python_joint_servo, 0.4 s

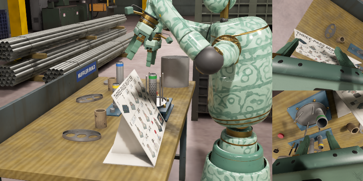R joints 114 8 -84 99 -125 118 -119, 444 28 267, 15 -1 -99, 16 99 1, 50. L joints 105 83 -52 118 -146 135 -3, 442 449 388, 50 16 -85, 30 -95 0, 110. Torso joints 250. Base. Camera 131 1660 602, 22 -94 -28, -97 -23 -1
right.servo_j([1.998, 0.140, -1.475, 1.735, -2.178, 2.066, -2.079])
right.gripper.move(0.050)
left.servo_j([1.824, 1.449, -0.900, 2.056, -2.550, 2.362, -0.060])
left.gripper.move(0.110)
torso.move(0.250)
base.move(0.000, 0.000, 0.000)

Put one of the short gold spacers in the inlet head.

right.servo_j([1.908, 0.316, -1.407, 1.611, -2.146, 2.164, -1.870])
left.servo_j([1.829, 1.448, -0.900, 2.055, -2.553, 2.368, -0.065])
torso.move(0.249)
